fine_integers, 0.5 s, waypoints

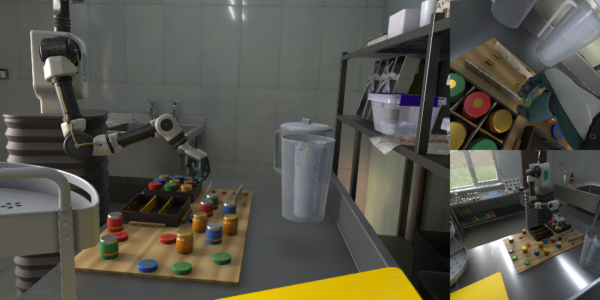R 491 -302 902, 4 2 -100, 98 -20 3, 13, tips 15 33 124, 24 61 126, 6 60 125, -10 40 66, -22 39 59. Base. Camera 315 -1646 1253, 20 96 -18, 98 -19 3
49126,-30206,90246,24266,19799,647,1315,1511,3253,12430,2374,6096,12573,569,6039,12532,-991,4006,6624,-2162,3942,5920,0,0,0

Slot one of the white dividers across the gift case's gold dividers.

54399,-24198,87698,24598,19507,86,1326,1495,3246,12427,2377,6102,12572,572,5999,12535,-1016,4016,6664,-2058,3945,5919,6,23,0
